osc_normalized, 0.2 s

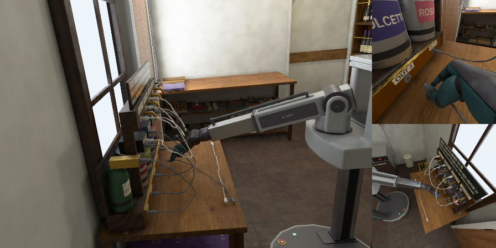R 819 -302 46, 59 19 -78, 16 -98 -11, 0, tips 16 36 122, 16 62 122, 7 32 70, -8 29 64, -17 31 57. Base. Camera 686 1162 798, 2 -94 -34, -100 1 -8

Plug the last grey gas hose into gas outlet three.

[0.116, 0.003, 0.002, 0.000, 0.000, 0.000, 1.00, 0.003, -0.019, 0.007, -0.001, 0.016, 0.007, 0.000, 0.000, 0.000, 0.000, 0.000, 0.000, 0.000, 0.000, 0.000, 0.000, 0.000, 0.000]
